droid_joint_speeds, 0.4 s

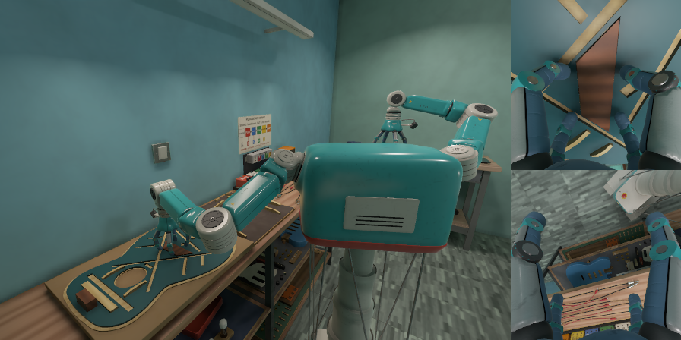R joints 104 64 -63 110 -61 103 164, 371 -195 346, 0 0 -100, 0 100 0, 126, tips 0 -73 123, 72 0 123, 0 72 123, -72 0 123. L joints -59 34 68 105 -107 101 -30, -73 667 58, 2 -4 -100, 94 34 0, 72, tips 0 43 123, 45 0 123, 0 -42 123, -43 0 123. Torso joints 466. Base. Camera -768 256 556, 95 14 -28, 14 -99 -2

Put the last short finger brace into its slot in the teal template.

[-0.01, 0.00, 0.00, 0.01, 0.00, -0.01, 0.00, 0.00, 0.000, 0.000, 0.000, 0.000, 0.000, 0.000, 0.000, 0.000, 0.000, 0.000, 0.000, 0.000, 0.03, -0.01, 0.04, 0.01, -0.02, 0.06, -0.01, 0.43, 0.000, 0.000, 0.000, 0.000, 0.000, 0.000, 0.000, 0.000, 0.000, 0.000, 0.000, 0.000, 0.003, 0.000, 0.000, 0.000]
